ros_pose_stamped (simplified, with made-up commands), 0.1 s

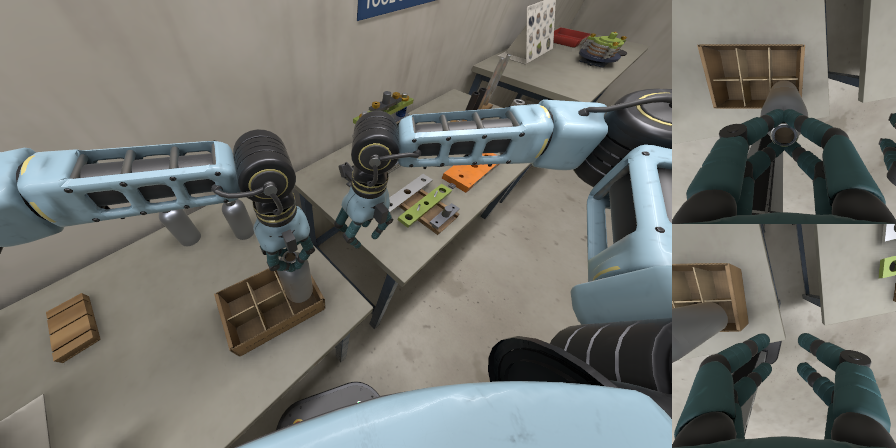R 410 -164 244, 1 1 -100, 22 -98 0, 28, tips 19 -22 131, 19 22 131, -19 23 131, -19 -22 131. L 384 -7 257, 0 0 -100, 22 -98 0, 0, tips 19 5 130, 19 -6 132, -19 -5 131, -19 6 132. Base. Camera 126 -22 675, 59 -17 -79, -28 -96 0
right_pose: {position: {x: 0.4098, y: -0.1638, z: 0.2435}, orientation: {x: -0.994, y: -0.111, z: -0.004, w: 0.002}}
right_gripper: {position: 0.0285}
right_thumb: {thumb_x: 0.0185, thumb_y: -0.0224, thumb_z: 0.1312}
right_index: {index_x: 0.0186, index_y: 0.0223, index_z: 0.1309}
right_middle: {middle_x: -0.0186, middle_y: 0.0228, middle_z: 0.1307}
right_ring: {ring_x: -0.0186, ring_y: -0.0222, ring_z: 0.1312}
left_pose: {position: {x: 0.3838, y: -0.0069, z: 0.2571}, orientation: {x: 0.994, y: 0.109, z: 0.002, w: 0.000}}
left_gripper: {position: 0.0000}
left_thumb: {thumb_x: 0.0191, thumb_y: 0.0051, thumb_z: 0.1301}
left_index: {index_x: 0.0186, index_y: -0.0058, index_z: 0.1315}
left_middle: {middle_x: -0.0186, middle_y: -0.0051, middle_z: 0.1312}
left_ring: {ring_x: -0.0186, ring_y: 0.0058, ring_z: 0.1319}
base: {forward: 0.0000, left: 0.0000, turn_left: 0.000}

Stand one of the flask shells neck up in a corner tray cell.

right_pose: {position: {x: 0.4097, y: -0.1637, z: 0.2436}, orientation: {x: -0.994, y: -0.111, z: -0.004, w: 0.002}}
right_gripper: {position: 0.0288}
right_thumb: {thumb_x: 0.0185, thumb_y: -0.0232, thumb_z: 0.1311}
right_index: {index_x: 0.0186, index_y: 0.0223, index_z: 0.1308}
right_middle: {middle_x: -0.0186, middle_y: 0.0227, middle_z: 0.1308}
right_ring: {ring_x: -0.0186, ring_y: -0.0224, ring_z: 0.1312}
left_pose: {position: {x: 0.3801, y: -0.0063, z: 0.2356}, orientation: {x: 0.994, y: 0.109, z: 0.002, w: 0.000}}
left_thumb: {thumb_x: 0.0188, thumb_y: -0.0040, thumb_z: 0.1255}
left_index: {index_x: 0.0186, index_y: 0.0120, index_z: 0.1223}
left_middle: {middle_x: -0.0186, middle_y: 0.0126, middle_z: 0.1220}
left_ring: {ring_x: -0.0186, ring_y: -0.0129, ring_z: 0.1223}
base: {forward: 0.0000, left: -0.0001, turn_left: 0.000}
